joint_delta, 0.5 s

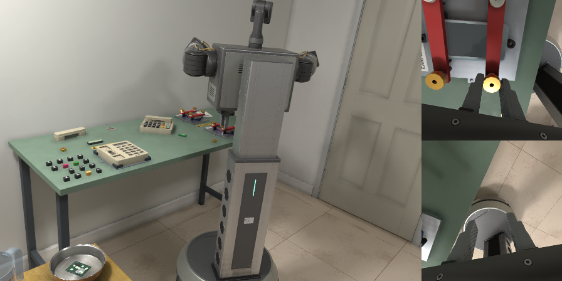R joints 94 39 -118 132 -68 -14 19, 374 -261 96, 0 0 -100, -34 -94 0, 46. L joints 95 -9 -121 105 -58 -3 -47, 385 -12 68, 0 0 -100, -93 -36 0, 25. Torso joints 778. Base. Camera -1465 615 692, 90 -27 -35, -25 -96 10

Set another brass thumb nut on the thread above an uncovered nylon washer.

R498491502501499499500500 L506502503505500504493511 B500500500
